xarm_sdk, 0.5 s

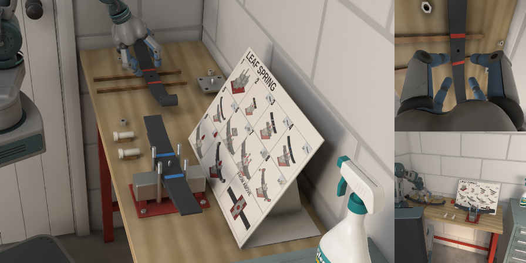R 532 18 88, 40 -13 -91, 36 -89 28, 66, tips 0 -43 157, 42 0 158, 0 43 158, -43 0 158. Base. Camera -318 -1331 913, 51 65 -56, 80 -59 5
arm.set_servo_cartesian([531.7, 18.0, 87.6, 162.9, -18.0, 27.2])
arm.set_gripper_position(352)
arm.move_thumb(0.0, -42.9, 157.5)
arm.move_index(42.4, 0.0, 157.9)
arm.move_middle(0.0, 42.6, 157.9)
arm.move_ring(-42.8, 0.0, 157.8)
base.move(0.0, 0.0, 0.0)

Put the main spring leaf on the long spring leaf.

arm.set_servo_cartesian([549.7, 9.5, 73.2, 175.4, -5.2, 24.7])
arm.set_gripper_position(353)
arm.move_thumb(0.0, -42.1, 157.5)
arm.move_index(42.5, 0.0, 157.9)
arm.move_middle(0.0, 42.7, 157.9)
arm.move_ring(-43.0, 0.0, 157.8)
